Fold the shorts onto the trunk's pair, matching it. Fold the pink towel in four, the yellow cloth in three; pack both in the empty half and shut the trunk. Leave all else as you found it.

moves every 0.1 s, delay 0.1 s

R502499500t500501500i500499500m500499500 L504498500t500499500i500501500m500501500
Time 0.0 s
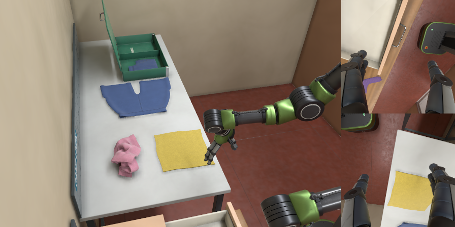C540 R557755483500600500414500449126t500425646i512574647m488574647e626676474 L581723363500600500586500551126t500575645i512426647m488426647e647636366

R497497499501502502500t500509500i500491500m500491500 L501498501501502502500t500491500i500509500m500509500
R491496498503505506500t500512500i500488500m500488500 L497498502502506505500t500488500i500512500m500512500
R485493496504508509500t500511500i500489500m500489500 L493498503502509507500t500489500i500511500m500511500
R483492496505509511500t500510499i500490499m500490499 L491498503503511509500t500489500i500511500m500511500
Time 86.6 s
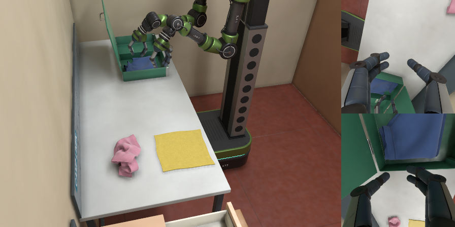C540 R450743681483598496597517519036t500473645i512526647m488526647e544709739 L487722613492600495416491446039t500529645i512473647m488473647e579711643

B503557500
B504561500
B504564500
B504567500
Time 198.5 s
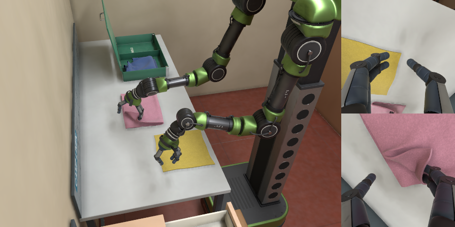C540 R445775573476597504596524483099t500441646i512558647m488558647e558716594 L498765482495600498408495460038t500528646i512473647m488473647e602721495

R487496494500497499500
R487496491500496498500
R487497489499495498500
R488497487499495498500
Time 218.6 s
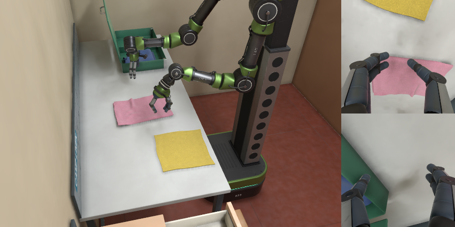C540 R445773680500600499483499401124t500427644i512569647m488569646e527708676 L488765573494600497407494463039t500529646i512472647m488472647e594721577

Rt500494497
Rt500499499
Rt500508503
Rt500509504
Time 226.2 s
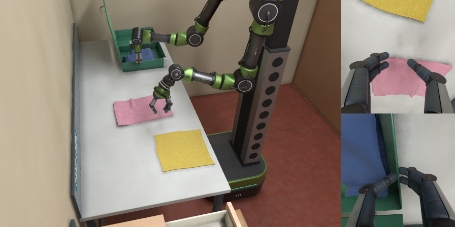C540 R448770702500600500523500403000t500492642i512508644m488508644e538714684 L488765571494600498408494462039t500529646i512472647m488472647e593721577

Rt500515492i500487494m500488495
Rt500516492i500486494m500487495
Rt500517491
Ri500486494
Rt500518491m500487494
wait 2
R501499498
R502499496
R502499494
R502500492
R503500489
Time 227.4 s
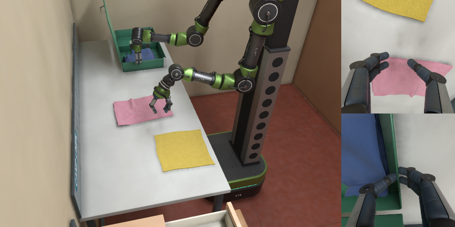C540 R448770702500600500523500403000t500492642i512507644m488507644e538714684 L488765571494600498408494462039t500529646i512472647m488472647e593721577

R504500486
R504500483
R504499482t500520489i500488494m500489495
R504500482
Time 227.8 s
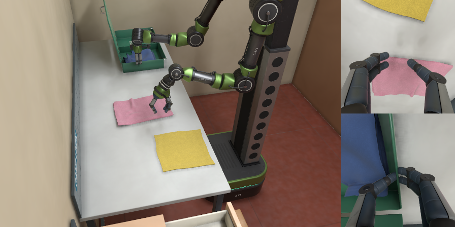C540 R448770700500600500523500403000t500491643i512506644m488506644e539714683 L488765571494600498408494462039t500529646i512472647m488472647e593721577

R504500482500500500500
R504500482
R504500480
R504500480
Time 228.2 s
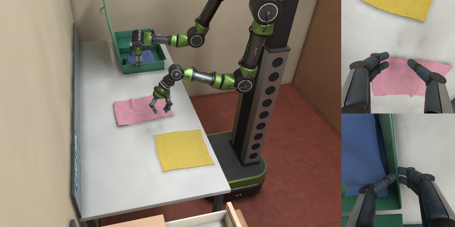C540 R449770694500600500523500403000t500491643i512506644m488506644e539714682 L488765571494600498408494462039t500529646i512472647m488472647e593721577

R505500479
R505499479
R505499479
R504500480
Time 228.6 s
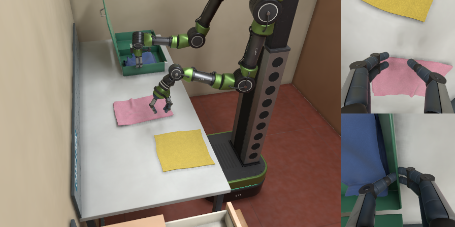C540 R450770689500600500523500403000t500491643i512506644m488506644e540714680 L488765571494600498408494462039t500529646i512472647m488472647e593721577

R504500480
R504499481
R504499481
R504499481
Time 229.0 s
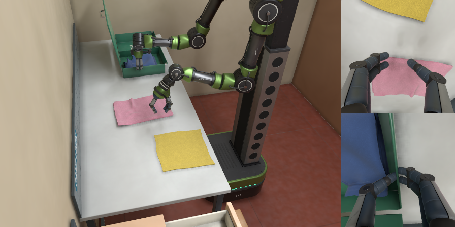C540 R450770683500600500523500403000t500491643i512506644m488506644e540714679 L488765571494600498408494462039t500529646i512472647m488472647e593721577

R504500482
R504499483
R504499485
R503499487
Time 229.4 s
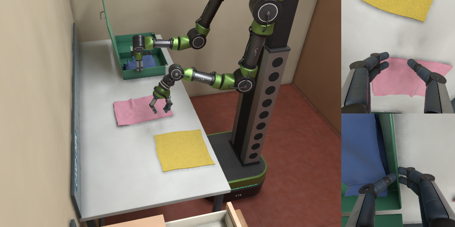C540 R451770679500600500523500403000t500491643i512506644m488506644e540714677 L488765571494600498408494462039t500529646i512472647m488472647e593721577

R503499488
R503499489
R503499491
hold
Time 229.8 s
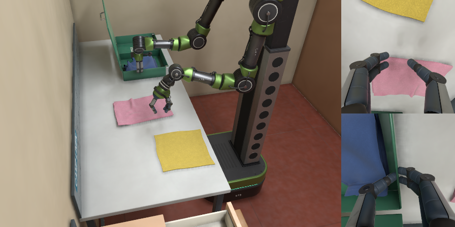C540 R452770675500600500523500403000t500491643i512506644m488506644e540714676 L488765571494600498408494462039t500529646i512472647m488472647e593721577

hold
hold
R501499499
hold
hold
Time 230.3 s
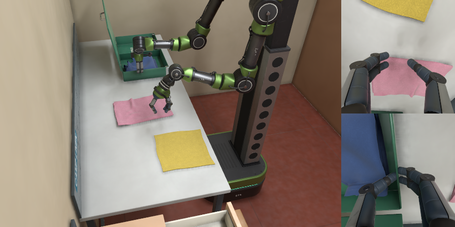C540 R452770674500600500523500403000t500491643i512506644m488506644e540714676 L488765571494600498408494462039t500529646i512472647m488472647e593721577

hold
R501499499
hold
hold
hold
R501499500
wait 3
R501499499
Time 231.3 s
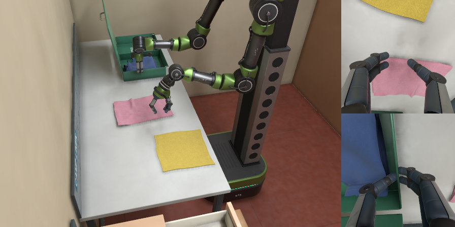C540 R452770675500600500523500403000t500492642i512507644m488507644e540714676 L488765571494600498408494462039t500529646i512472647m488472647e593721577

Rt500511494i500493497m500493497 Lt500499500i500501500m500501500
Rt500501500i500499500m500499500
Rt500499500i500501500m500501500
Rt500498500i500502500m500502500
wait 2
Rt500498500i500503500m500503500
Rt500497500
hold
Rt500498501i500504501m500504501
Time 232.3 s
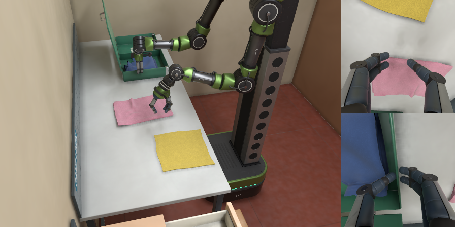C540 R452770674500600500523500403008t500486643i512511645m488511645e540714676 L488765571494600498408494462038t500528646i512473647m488473647e593721577

Rt500495501i500507501m500507501
Rt500495502m500507502
Rt500495501i500506501m500506501
Rt500497501
R501496500t500497501
